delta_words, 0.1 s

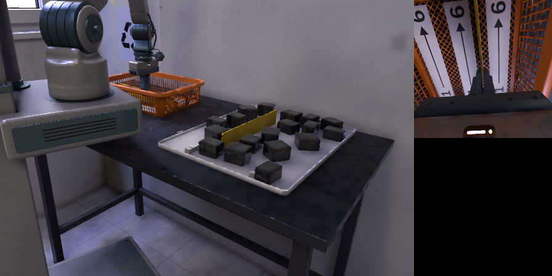R -226 329 1236, 0 100 -1, -56 0 -83, 2. Base. Camera 379, 1 38 92, 100 -3 0

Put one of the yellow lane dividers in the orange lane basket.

R left 1 down 7 tipleft 1 close 2 B500500500
